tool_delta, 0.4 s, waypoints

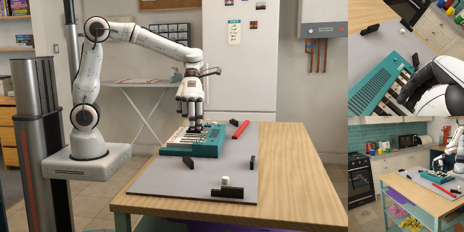R 78 342 1316, -2 100 1, -13 0 -99, 30, tips 21 38 177, 33 89 178, 9 90 178, -14 58 87, -31 56 79. Base. Camera 434, -1 22 97, 100 3 0

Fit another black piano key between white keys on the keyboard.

R563577489500500450495t500505500i500500501m500500500r500500504l501499504 B501500500
